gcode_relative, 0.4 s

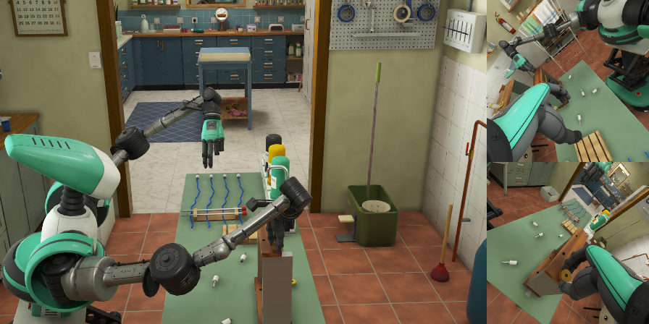R 603 -220 277, 1 0 -100, 1 100 0, 20, tips 15 28 124, 23 63 125, 6 63 125, -10 43 56, -22 42 51. L 504 273 343, 0 0 -100, 19 98 0, 70, tips 15 -4 125, 24 -89 125, 7 -89 125, -10 -40 66, -22 -39 60. Base. Camera 252 -1363 984, 21 91 -37, 97 -23 -1

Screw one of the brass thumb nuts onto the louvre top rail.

T1 G91 G1 X0.1 Y0.7 Z-1.0 A0.4 B0.3 C-35.9 S5.1
T2 G91 G1 X0.0 Y0.0 Z0.0 A0.0 B0.0 C0.0 S70.6
